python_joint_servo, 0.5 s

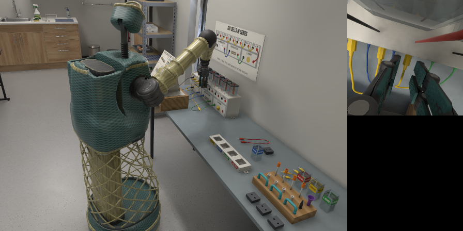R joints 122 0 36 77 -39 -56 65, 856 68 157, 3 0 -100, -35 -94 -1, 28. Torso joints 628. Base. Camera -772 -1303 957, 61 64 -46, 74 -67 5
arm.servo_j([2.126, 0.007, 0.637, 1.339, -0.681, -0.975, 1.136])
arm.gripper.move(0.028)
torso.move(0.628)
base.move(0.000, 0.000, 0.000)

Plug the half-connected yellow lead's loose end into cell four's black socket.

arm.servo_j([2.247, 0.012, 0.557, 1.496, -0.589, -0.908, 1.465])
arm.gripper.move(0.032)
torso.move(0.627)
